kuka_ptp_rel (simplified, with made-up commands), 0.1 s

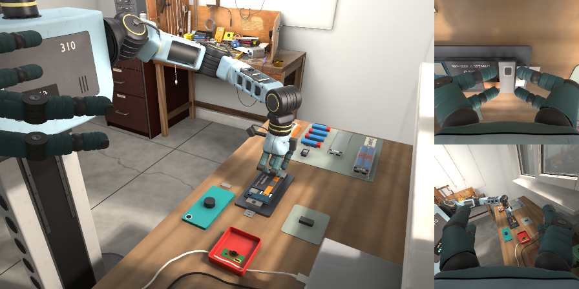R joints 38 52 -2 105 130 -76 65, 454 -185 430, 14 98 -11, 94 -17 -28, 112, tips 19 -66 131, 19 66 131, -19 66 131, -19 -66 131. L joints 43 63 -52 95 70 -86 -61, 467 363 21, -1 0 -100, -5 100 0, 25, tips 19 20 109, 19 -21 109, -19 -20 109, -19 21 109. Torso joints 661. Base. Camera 740 -343 531, -48 73 -49, 83 55 1

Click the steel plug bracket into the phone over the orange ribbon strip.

L: PTP_REL {A1 -0.31, A2 0.62, A3 0.47, A4 1.58, A5 0.26, A6 -0.50, A7 4.24}
L: GRIP(24.5)
